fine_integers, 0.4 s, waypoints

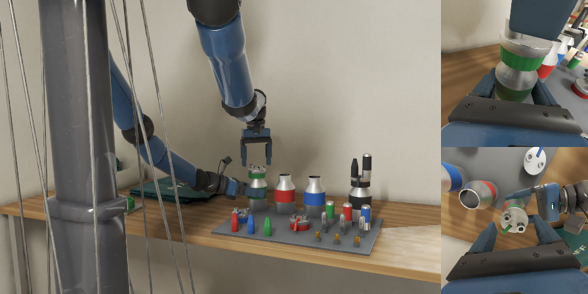R 650 -28 1021, 0 0 -100, -63 77 0, 78. L 652 -28 916, 68 -69 -26, -71 -70 0, 71. Base. Camera -775 -730 1338, 85 51 -16, 51 -86 -3
65042,-2751,102124,-10577,29573,8,7821,65183,-2848,91588,20107,-8381,15390,7078,0,0,0

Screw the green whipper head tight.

64995,-2776,102109,-22276,22149,26,7820,65189,-2877,91606,20106,-8389,15403,6000,-3,-3,2
